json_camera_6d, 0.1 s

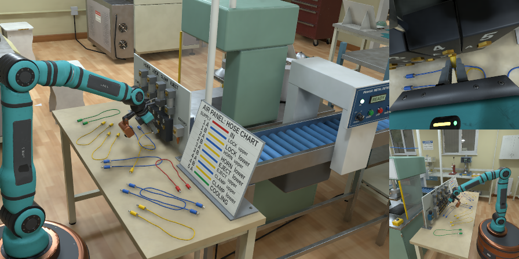R -195 3 2064, 38 69 62, 50 41 -76, 12. Camera 984, 5 -90 -44
{"arm": {"position": [-0.195, 0.003, 2.064], "rotation": [0.781, -0.595, 0.189, 0.498, 0.411, -0.764], "gripper": 0.012}}

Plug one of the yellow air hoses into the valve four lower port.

{"arm": {"position": [-0.195, 0.004, 2.064], "rotation": [0.782, -0.594, 0.190, 0.498, 0.410, -0.764], "gripper": 0.022}}
